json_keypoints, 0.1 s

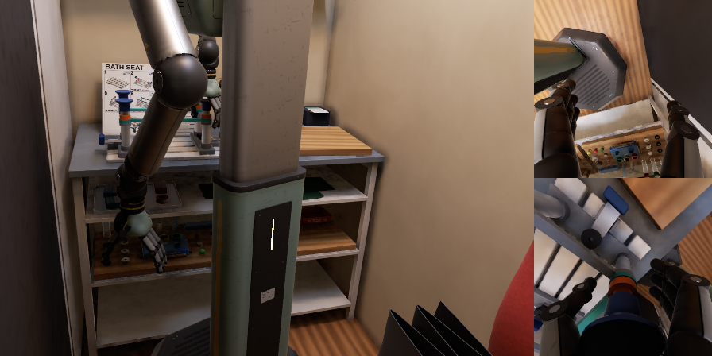R 396 -163 933, 1 0 -100, -92 -40 0, 79, tips 0 -49 145, 23 47 147, 0 48 147, -23 47 146. L 75 251 670, 0 2 -100, 66 75 1, 126, tips 0 76 145, 23 -74 147, 0 -74 147, -23 -74 147. Base. Camera -900 644 1301, 71 -61 -35, -63 -78 6
{"right": {"points": [395.2, -162.7, 1052.7, 441.3, -143.4, 933.0, 350.9, -183.2, 932.5], "thumb": [0.0, -48.6, 144.8], "index": [23.0, 46.9, 146.7], "middle": [0.0, 47.8, 146.9], "ring": [-23.0, 47.0, 146.5]}, "left": {"points": [75.5, 248.2, 789.8, 123.6, 305.6, 670.9, 26.6, 196.3, 668.7], "thumb": [0.0, 75.7, 144.9], "index": [23.0, -74.1, 146.5], "middle": [0.0, -74.1, 146.5], "ring": [-23.0, -74.0, 146.5]}, "base": [0.0, 0.0, 0.000]}

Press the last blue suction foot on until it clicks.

{"right": {"points": [394.8, -162.8, 1046.0, 440.8, -143.5, 926.3, 350.4, -183.2, 925.8], "thumb": [0.0, -48.9, 144.8], "index": [23.0, 47.2, 146.7], "middle": [0.0, 48.4, 146.9], "ring": [-23.0, 47.4, 146.5]}, "left": {"points": [75.5, 248.1, 789.7, 123.7, 305.5, 670.9, 26.7, 196.3, 668.6]}, "base": [0.0, 0.1, 0.000]}
